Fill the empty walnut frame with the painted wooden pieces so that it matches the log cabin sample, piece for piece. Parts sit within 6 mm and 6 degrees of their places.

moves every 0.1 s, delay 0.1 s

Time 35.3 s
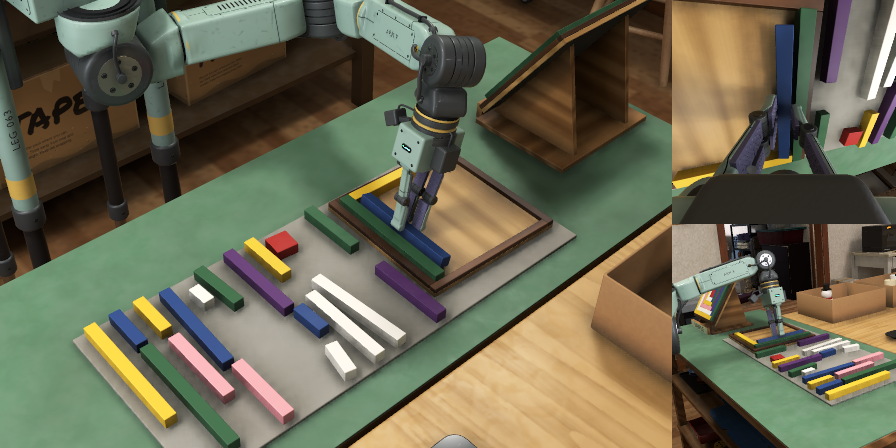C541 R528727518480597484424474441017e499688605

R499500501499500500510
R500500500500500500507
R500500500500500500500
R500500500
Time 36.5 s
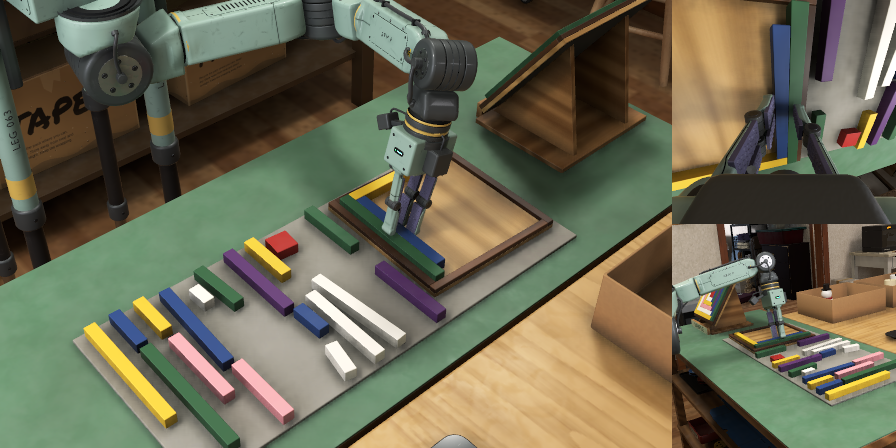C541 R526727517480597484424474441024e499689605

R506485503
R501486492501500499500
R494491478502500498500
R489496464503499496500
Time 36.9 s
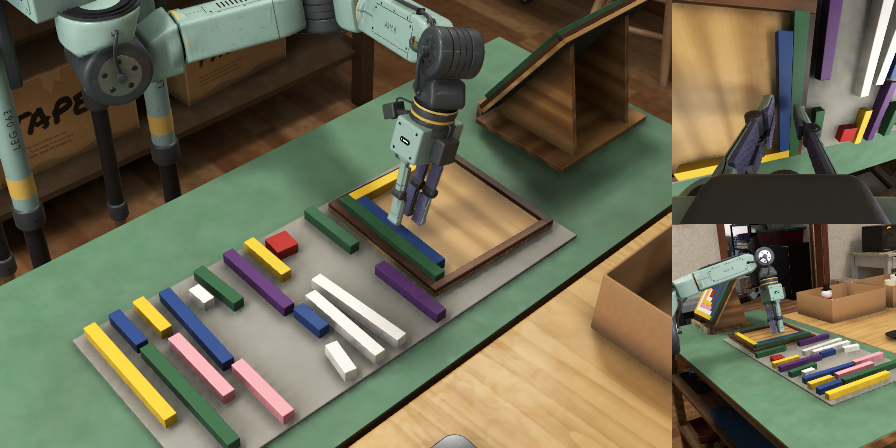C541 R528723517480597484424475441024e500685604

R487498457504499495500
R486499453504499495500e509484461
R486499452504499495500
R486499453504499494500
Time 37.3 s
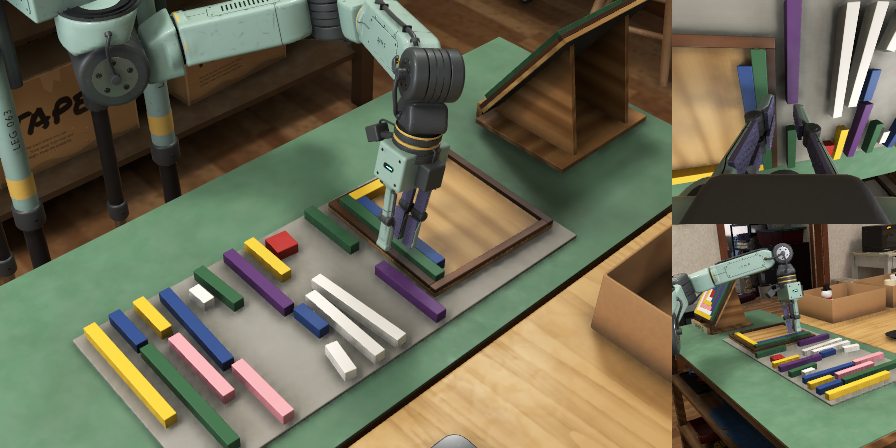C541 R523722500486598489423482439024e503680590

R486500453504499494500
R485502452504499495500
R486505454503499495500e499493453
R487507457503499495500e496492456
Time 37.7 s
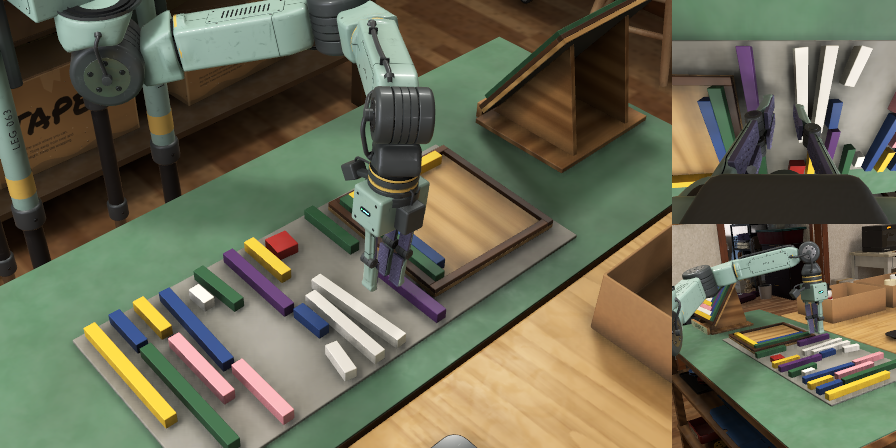C541 R517722481493600496423492437024e505676571

R490508464502499496500
R493507475502499497500
R495506485
R498503493500500499500
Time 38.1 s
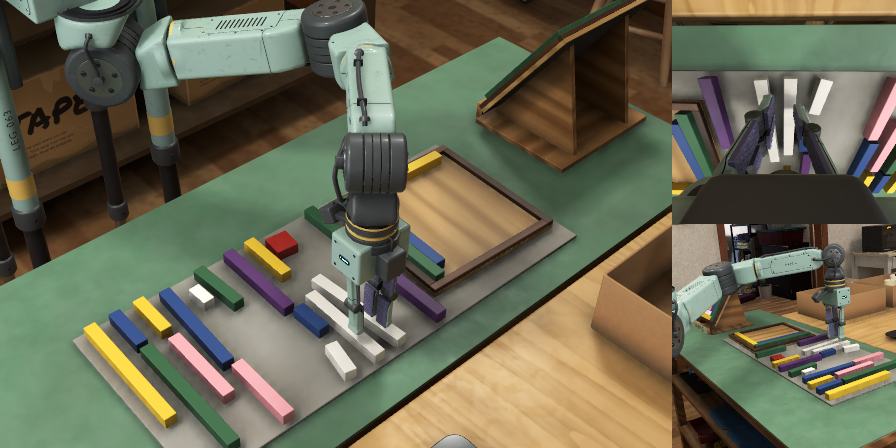C541 R512725466499600500424499436024e503675555

hold
hold
hold
hold
R500504500
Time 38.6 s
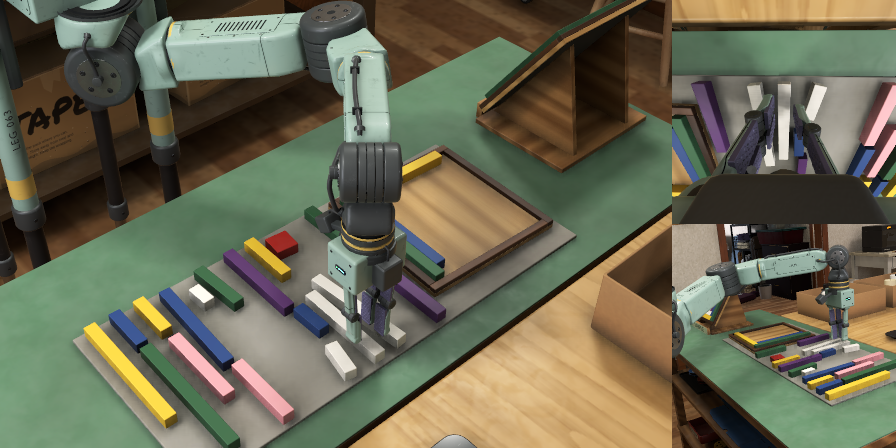C541 R512725464500600500424500436024e503675553

R500508500
R500511500
R500510500
R500506500
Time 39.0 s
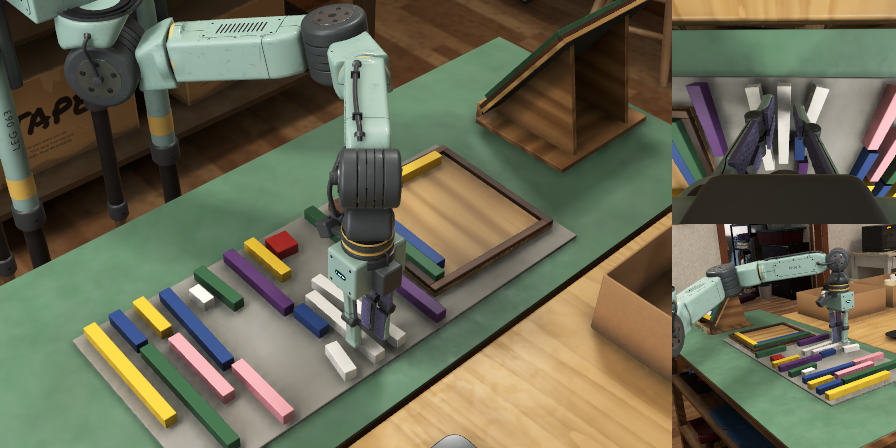C541 R512728464500600500424500436024e503676553

hold
hold
R500500500500501500488
hold
hold
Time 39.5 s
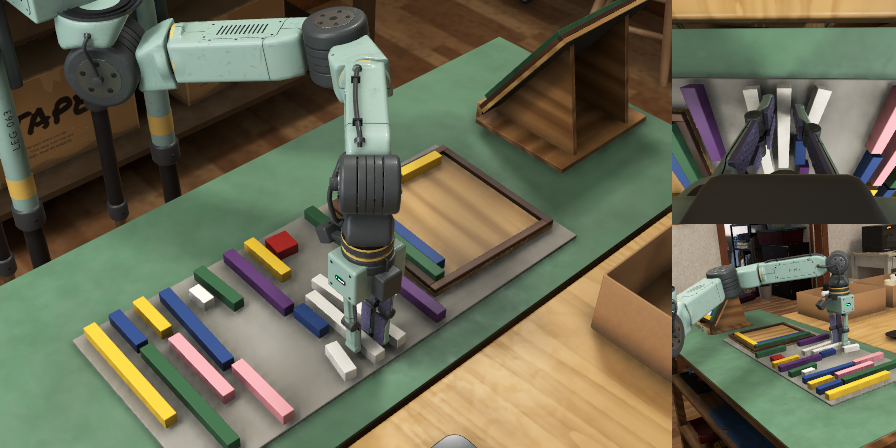C541 R512730464500600500423500436024e504677554

hold
hold
hold
hold
hold
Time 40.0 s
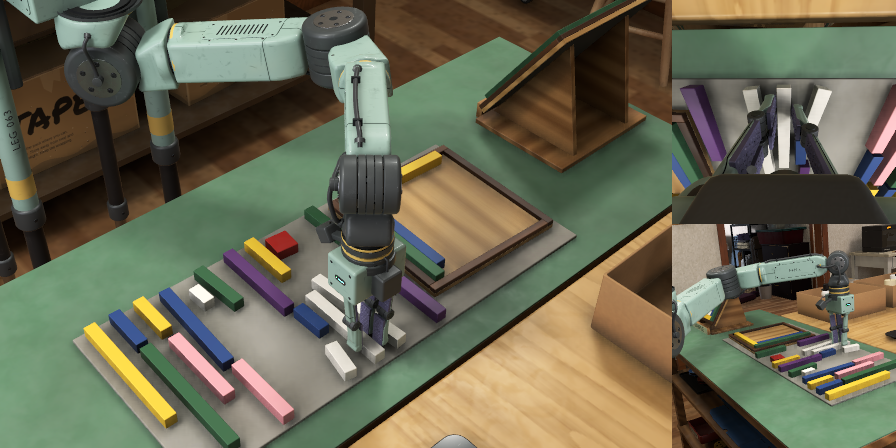C541 R512730464500600500423500436017e504677553

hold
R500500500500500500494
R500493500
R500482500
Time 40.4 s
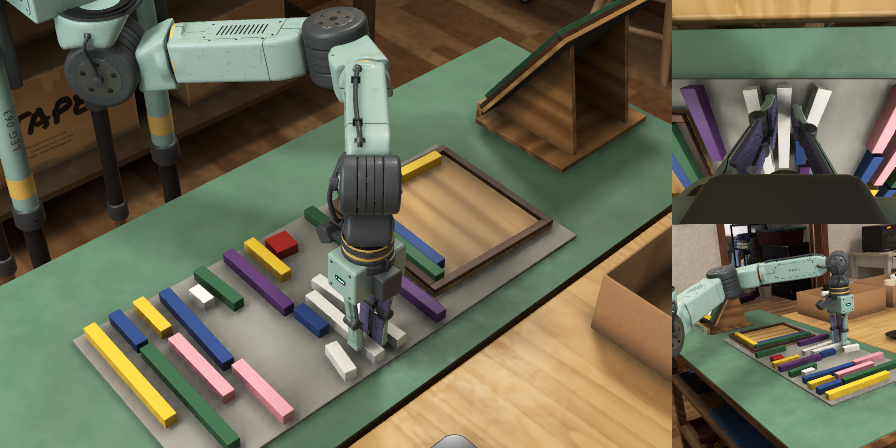C541 R512730464500600500423500436017e504677554

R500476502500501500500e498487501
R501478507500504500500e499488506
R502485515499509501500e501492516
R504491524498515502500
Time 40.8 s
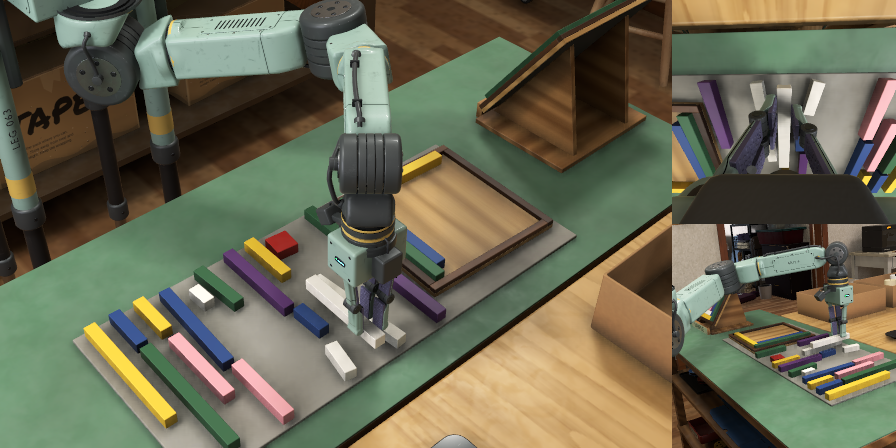C541 R512722465500600500422500438018e503673554

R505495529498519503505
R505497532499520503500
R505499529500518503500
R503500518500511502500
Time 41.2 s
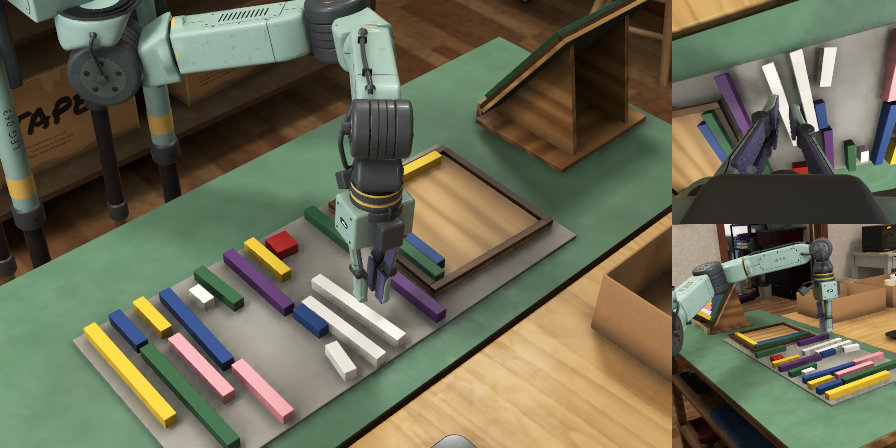C541 R514719476496600497409496459013e505674566

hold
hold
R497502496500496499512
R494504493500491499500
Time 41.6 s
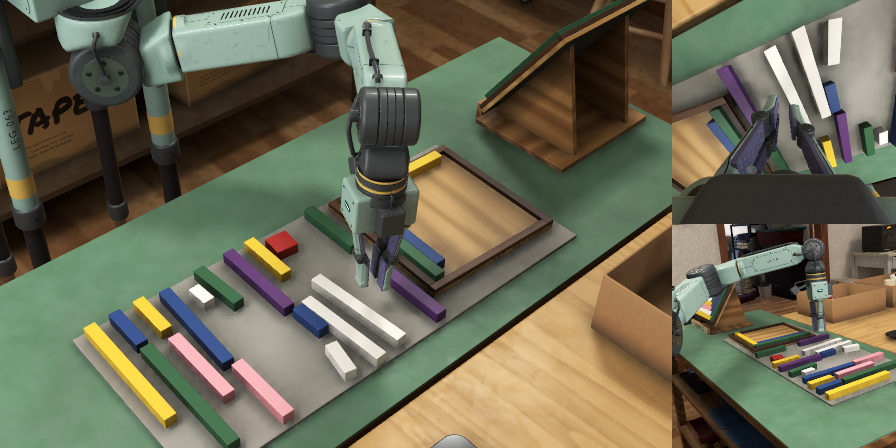C541 R514719480495600498406494468013e505676570

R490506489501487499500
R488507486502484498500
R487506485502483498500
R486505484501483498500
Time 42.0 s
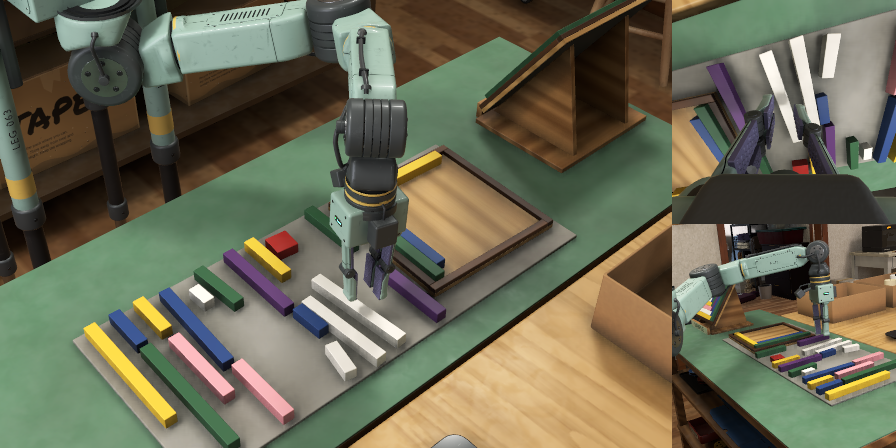C541 R511721477497600498412496453025e505676567

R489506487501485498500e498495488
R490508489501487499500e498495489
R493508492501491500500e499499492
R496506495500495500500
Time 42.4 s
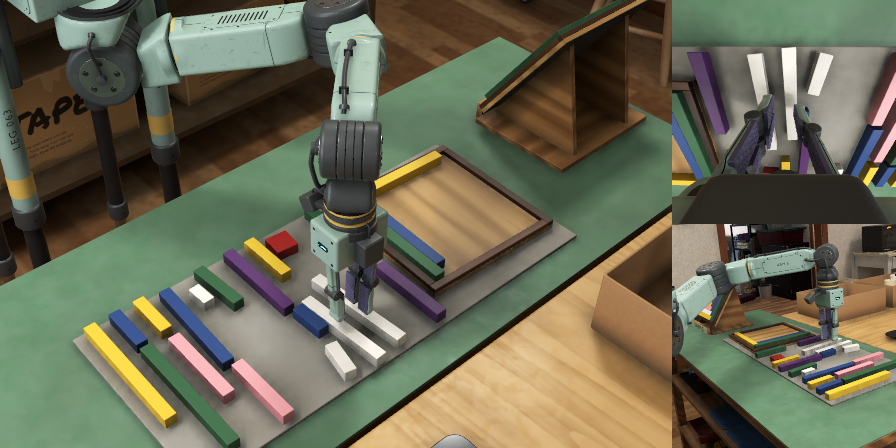C541 R505724471500600500426500433025e504674560

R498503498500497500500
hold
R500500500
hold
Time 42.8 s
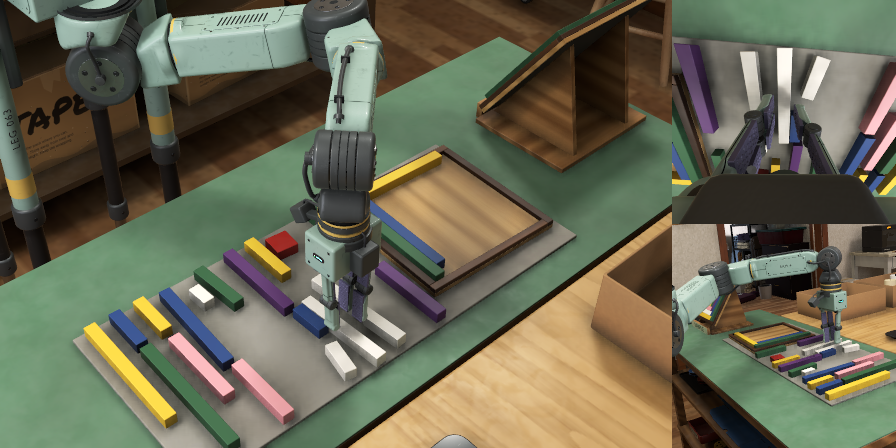C541 R505726470500600500428500430025e504674559

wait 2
R500504500
R501508500
R501511500
R500509500
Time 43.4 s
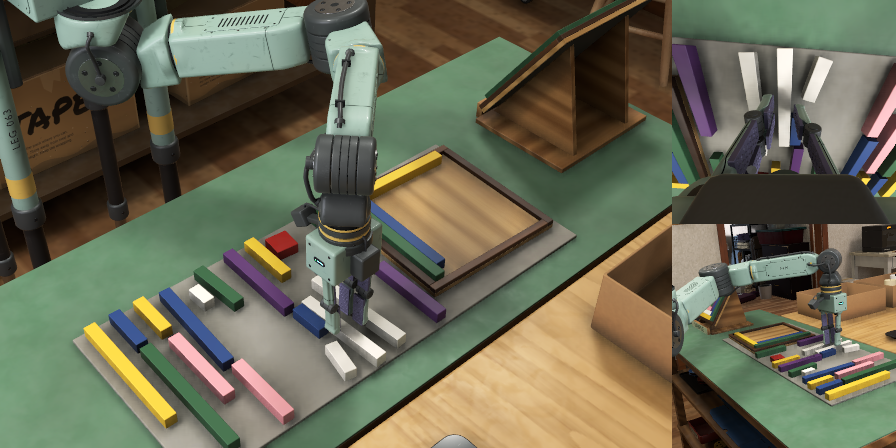C541 R505728470500600500428500431025e504675560

R500506500
hold
hold
R500500500500500499488
hold
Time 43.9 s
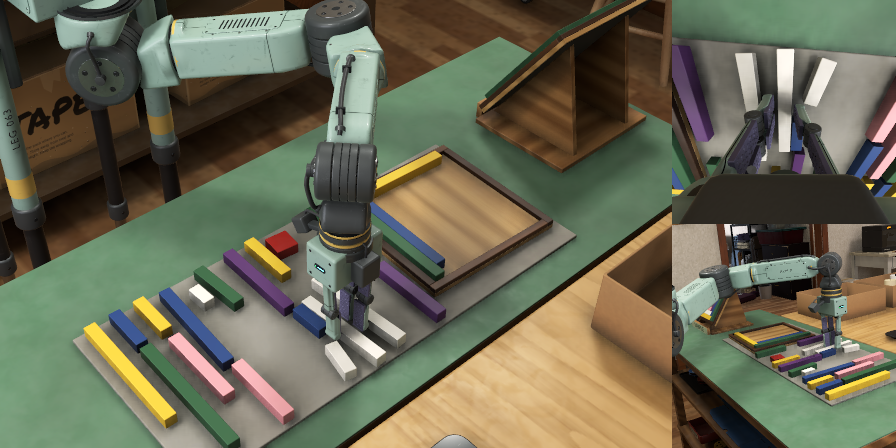C541 R505730470500600500428500431025e505677560

hold
hold
hold
hold
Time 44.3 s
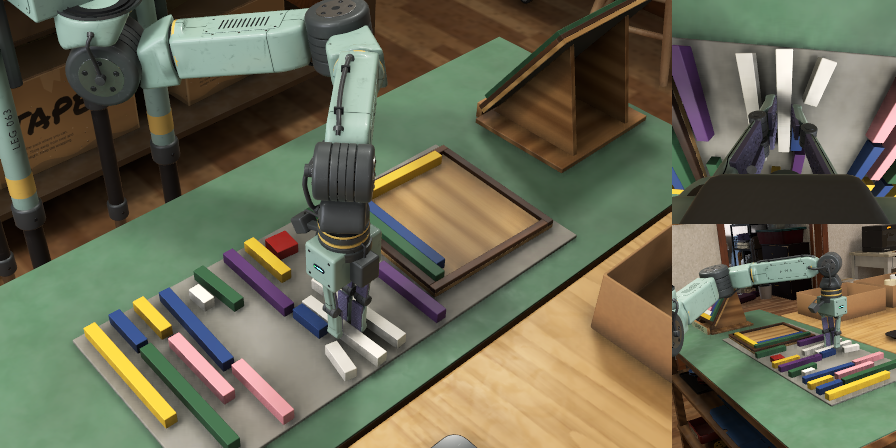C541 R505730470501600500428500431017e505677560

R500498500500500500494
R500488500
R500478501
R502476506500497500500
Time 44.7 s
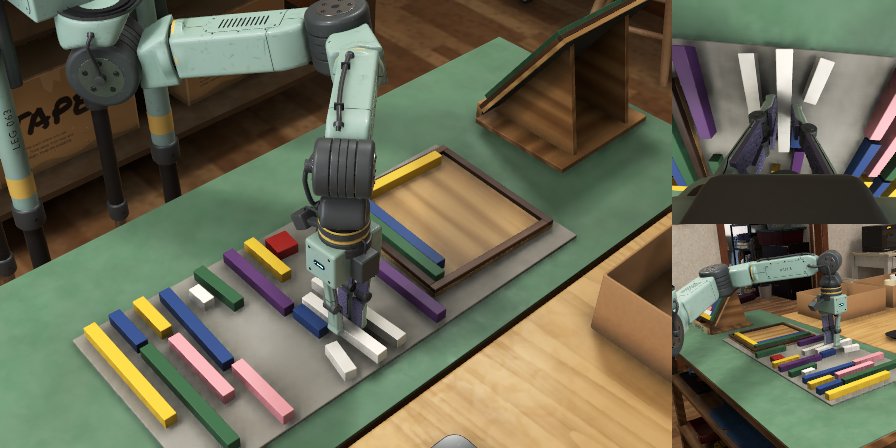C541 R505727470501600500428500431017e504676560

R504481512501493500500e498487509
R508488522502488499500e498486517
R511492529503484498500
R513496534503481498500
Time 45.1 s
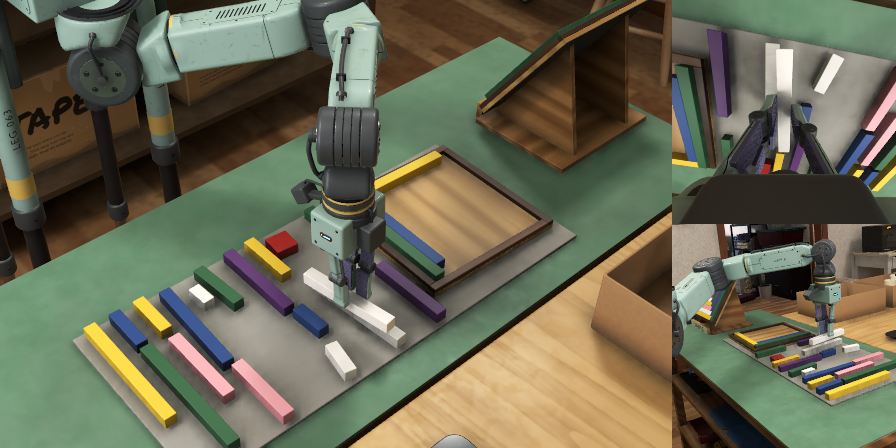C541 R507720476502600502437502422017e504671563

R513498535503480498500
R512499534503480499500
R512500534503480499500e497493524
R513500534504480499500e496492524
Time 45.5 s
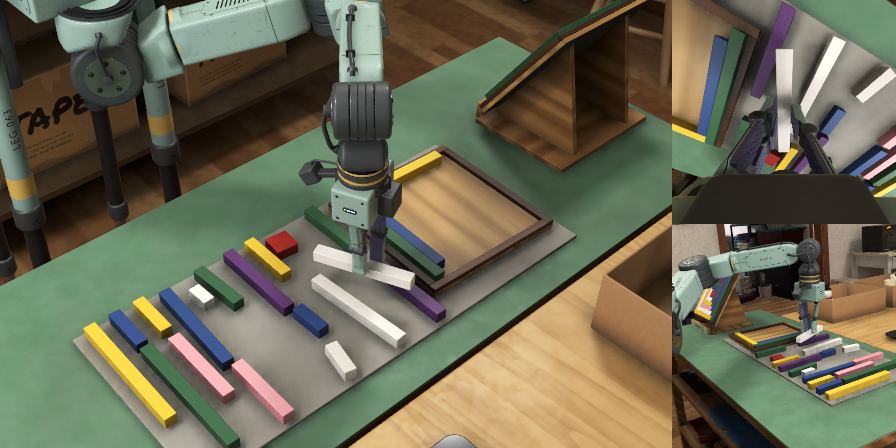C541 R513719490503600506462507408017e503669575

R513500534504481499500e495492523
R512500534504481500500
R512500535504480500500
R513500535504480500500
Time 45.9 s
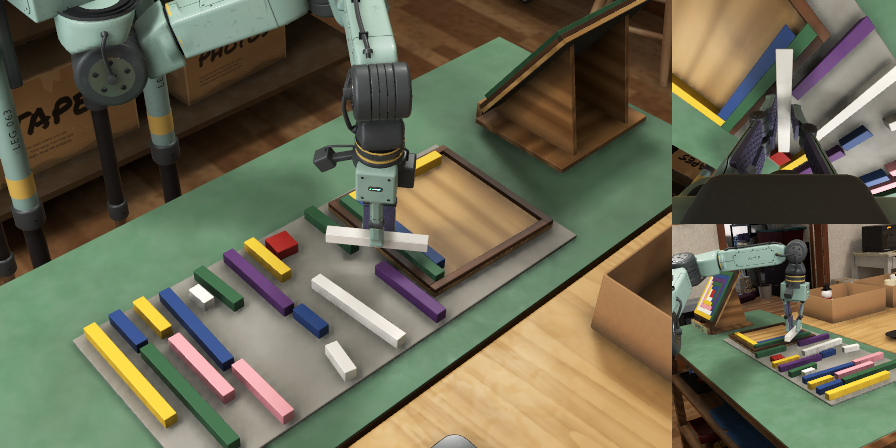C541 R518719504501599512489512401017e501666585

R513500534504481500500
R512500534504481500500
R512499534504480500500e492494520
R512499534504480501500e492494519
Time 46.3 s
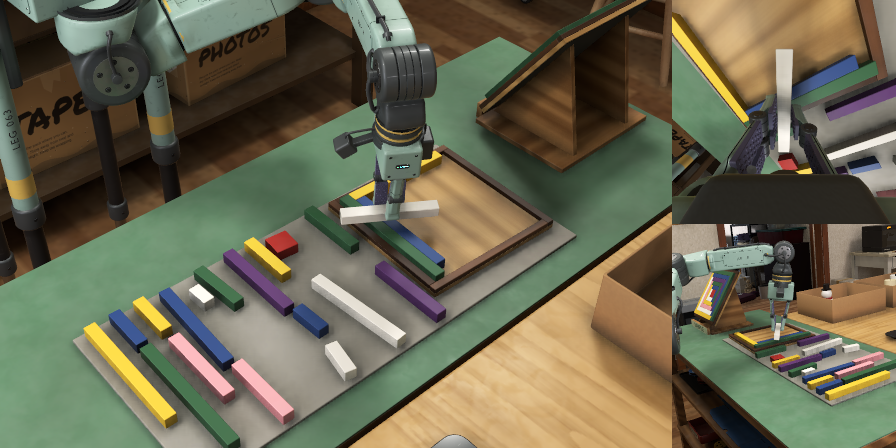C541 R523719519497599517517517403017e499665594

R512500534503480501500e493496517
R512501535503480502500e493498518
R512502534503481502500
R511503530503483501500
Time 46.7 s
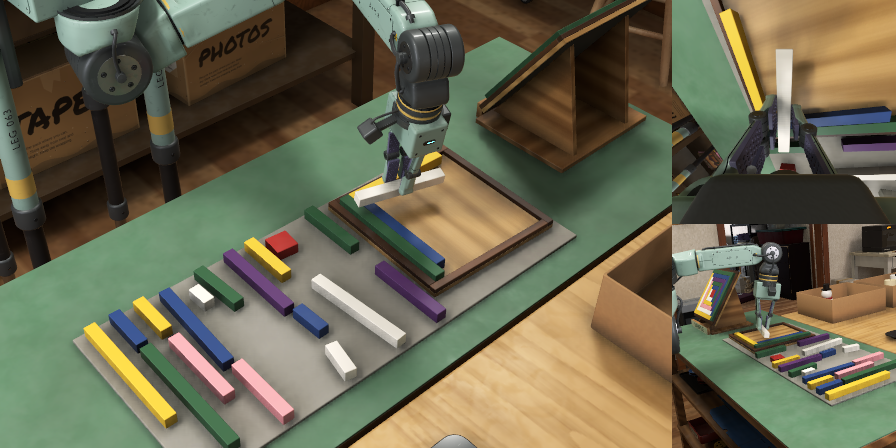C541 R528719533490598519543522413017e496663602

R509504524503486501500
R507503517502490501500
R504503511501493501500
R502502506
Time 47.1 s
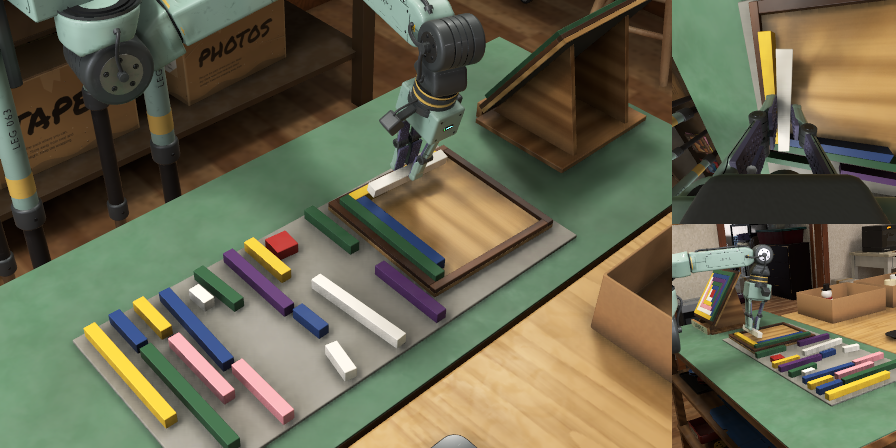C541 R532721542484597520559525423017e494664607

hold
hold
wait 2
R500506500
R500512500
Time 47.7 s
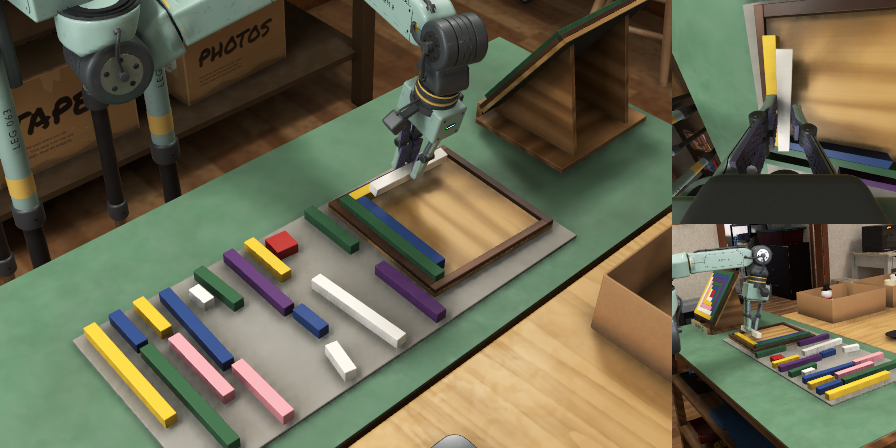C541 R532721543484597520559526424017e494665607

R501514500
R500512500
R498509499e500500500
R497505498e500498499
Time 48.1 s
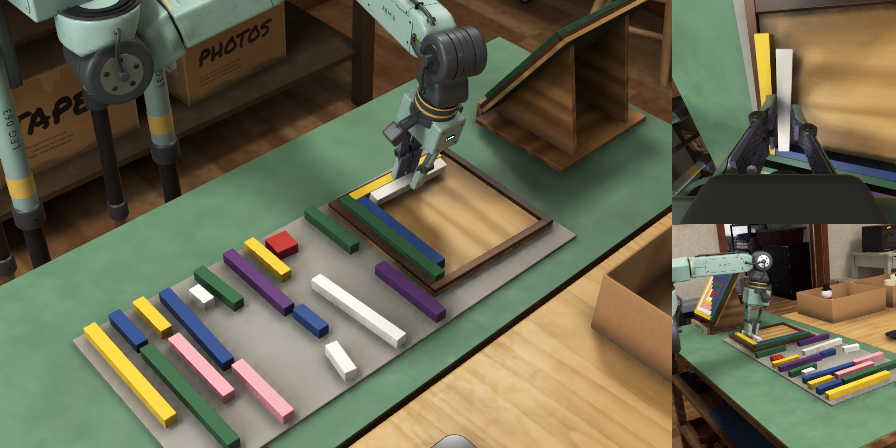C541 R532727543484597520559526424017e495667608

hold
R499501500500500500510
R500501500500500500507
hold
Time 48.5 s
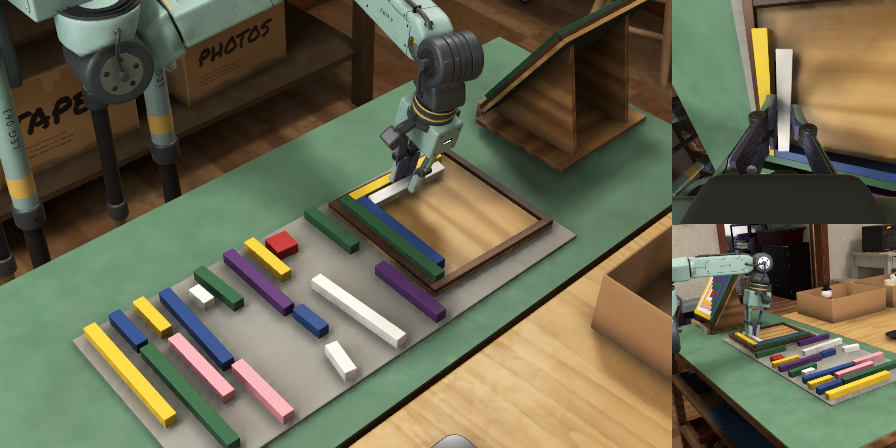C541 R531727543484597520559526424019e495667608

hold
R499500501
R497500504
R495500507
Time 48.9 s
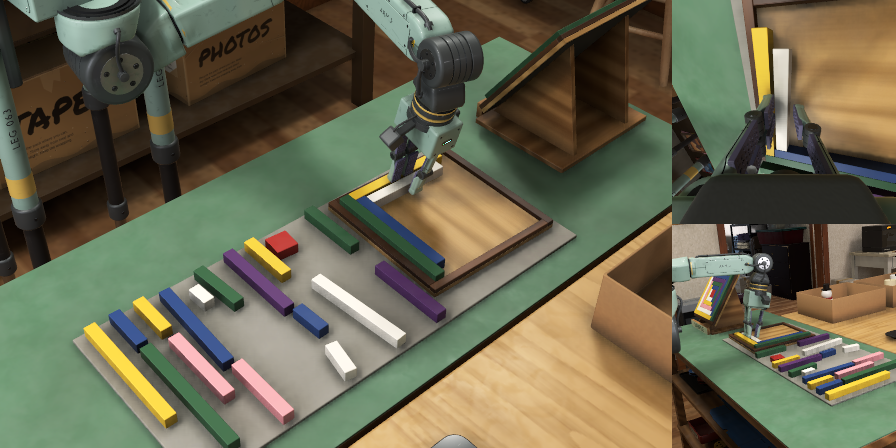C541 R531727543484597520559526424024e495667608

R496500506
hold
R500499499
R502498497
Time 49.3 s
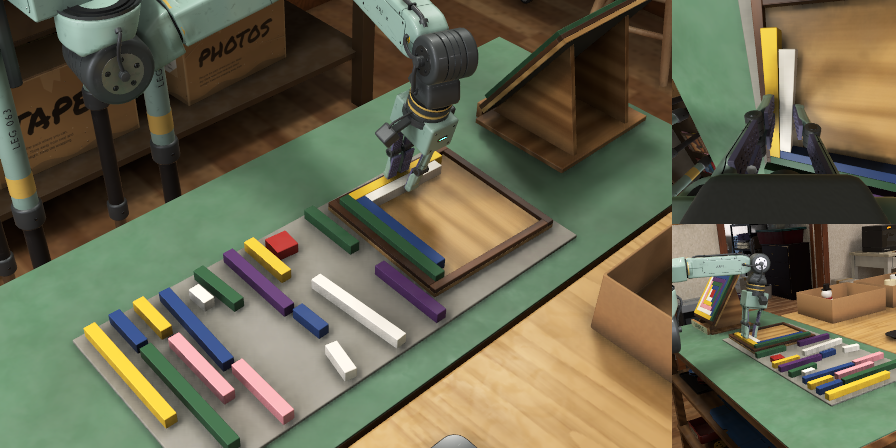C541 R530727544484597520559526424024e493667610

R504491495
R504486493
R497486491500505499500
R489491488499510499500
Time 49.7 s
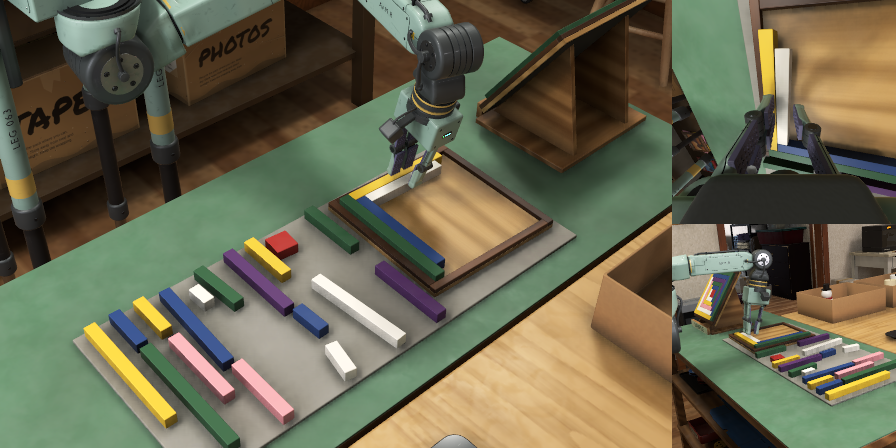C541 R531723542485597520558525422024e494665607

R481495483498515499500
R477498479497518499500e500496497
R475499477497520498500
R474499476497521499500
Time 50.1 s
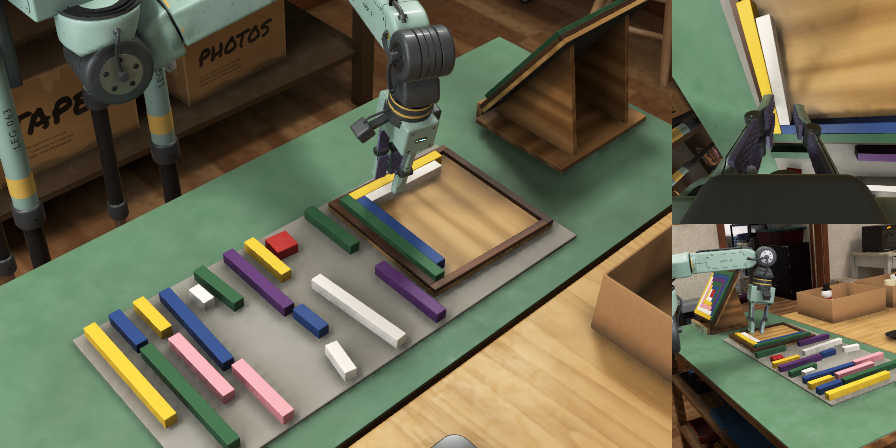C541 R523722535491598520541522411024e494664607

R474500476496521500500
R474501477496520500500
R474500477496520500500e503500492
R474500477497520500500
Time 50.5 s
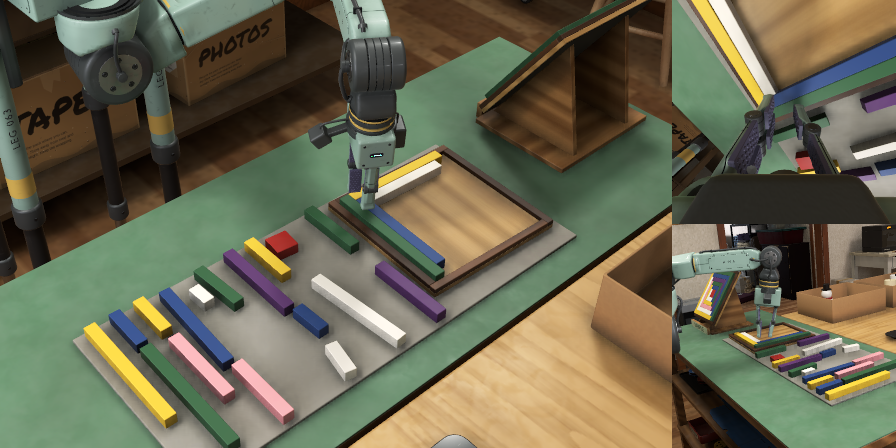C541 R511722524499599516510516402024e496665603

R475500478497520500500
R475500477496520501500
R475500477496520501500
R474500477496520501500
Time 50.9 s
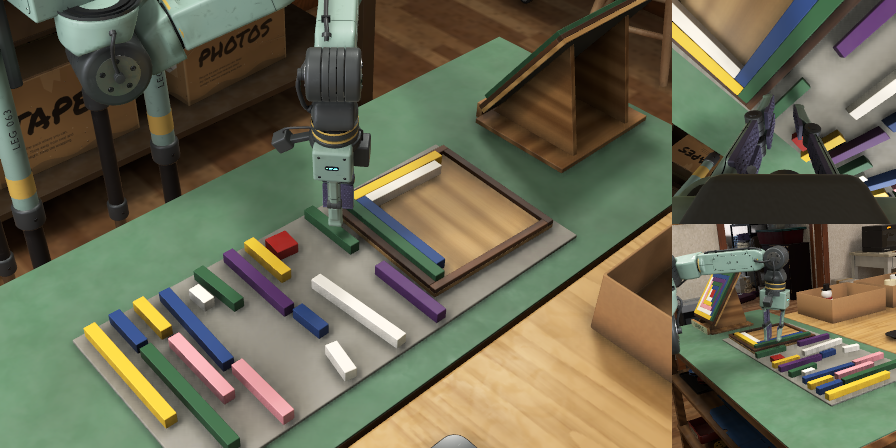C541 R502721516502599512485512402024e498666600

R474500477497521501500e506503484
R474500477497520501500e506502482
R474500477497520502500e506503481
R474501476496520502500e506505480
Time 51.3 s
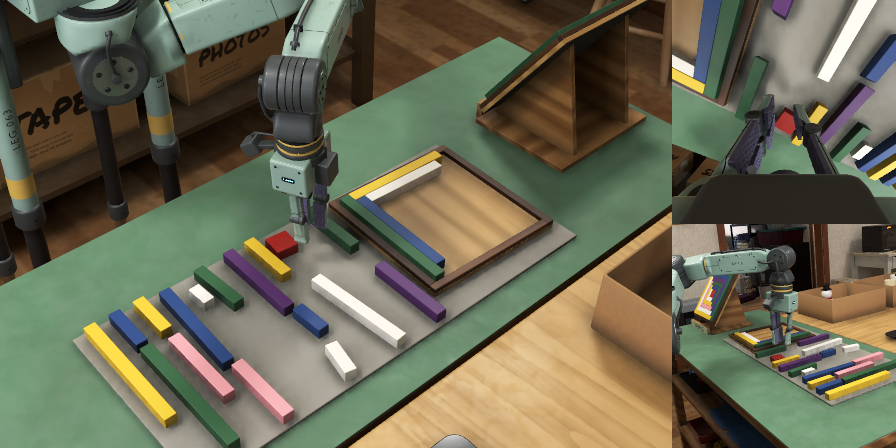C541 R491722507504600507457508410024e500667593

R474503477497520503500
R475504478497520503500
R478506480497518502500
R481508483498515502500
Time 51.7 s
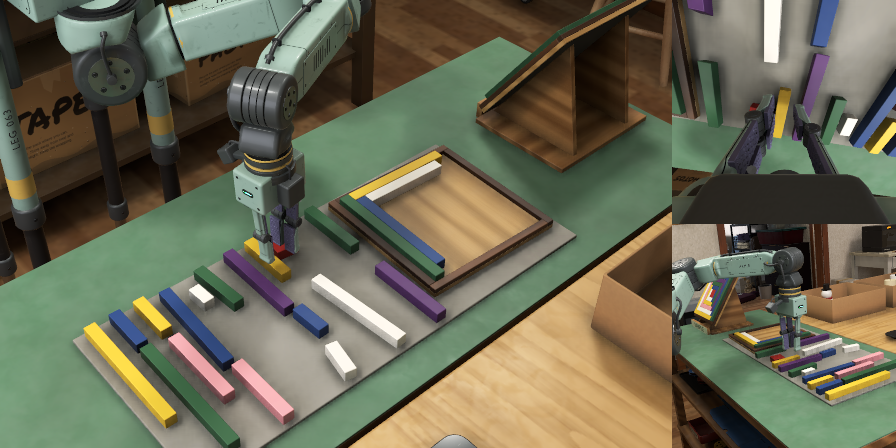C541 R481723497502600502433503426024e503670584

R486508488499510502500
R491506492499507501500
R496503497
R498501499
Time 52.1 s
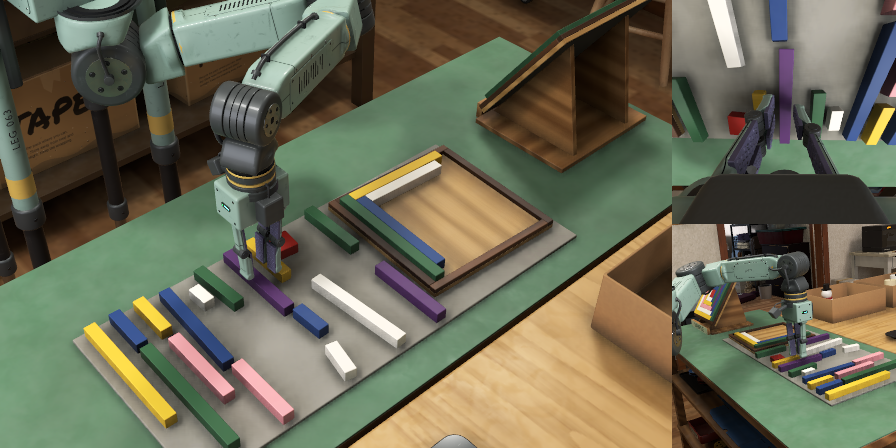C541 R475726493500600500423500436024e504673578

hold
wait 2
R500504500
R500508500
R500511500
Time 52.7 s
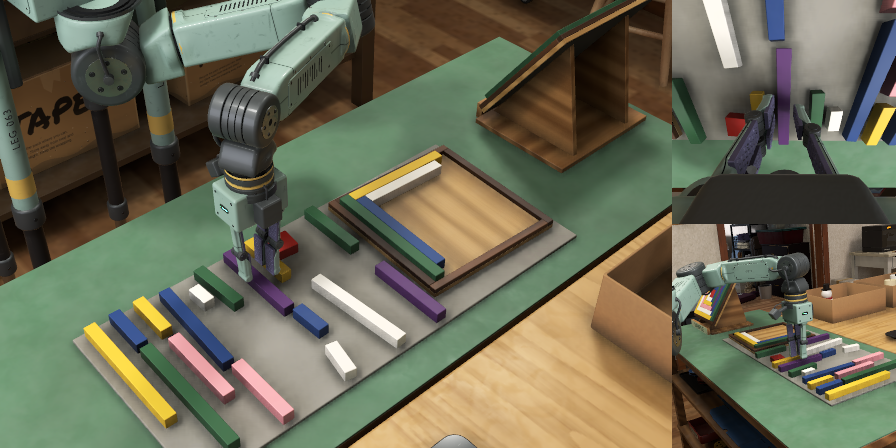C541 R475727493500600500423500436024e504674578

R500510500e500501500
R500506500
R501502500
hold
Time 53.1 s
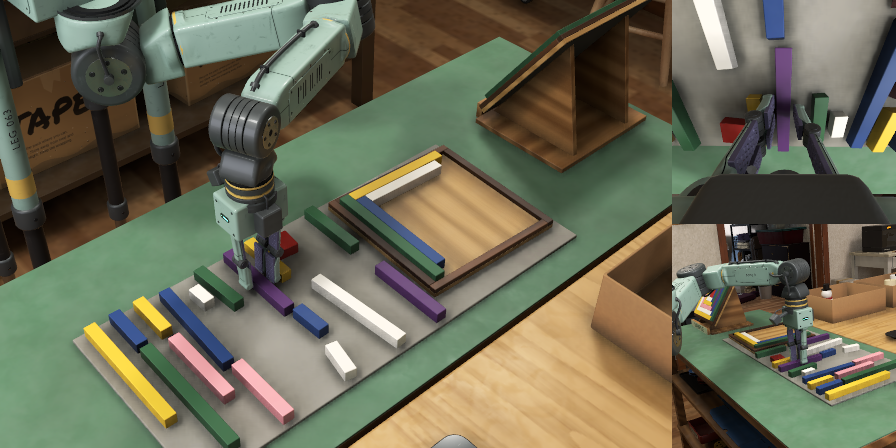C541 R475730493500600500423500436024e505675578

R500500500500500500489
hold
hold
hold
hold
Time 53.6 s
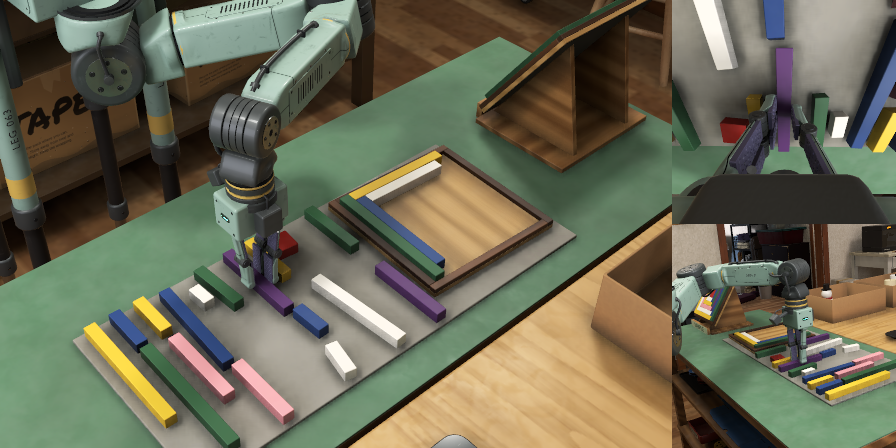C541 R475730493500600500423500436017e505675578

R500500500500500500494
R500498500
R500488500
R502478501
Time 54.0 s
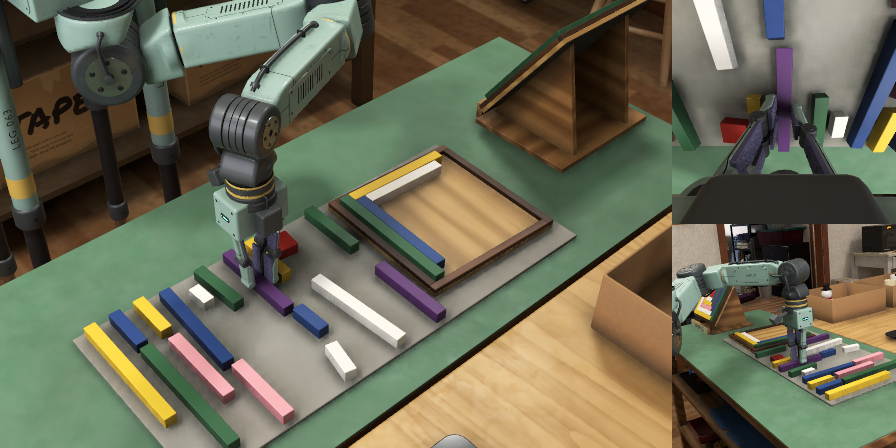C541 R475730493500600500423500436017e505675578

R509477504499500501500
R518482509498500502500
R532488516497501504500e497507530
R545492521497501505500e496512537
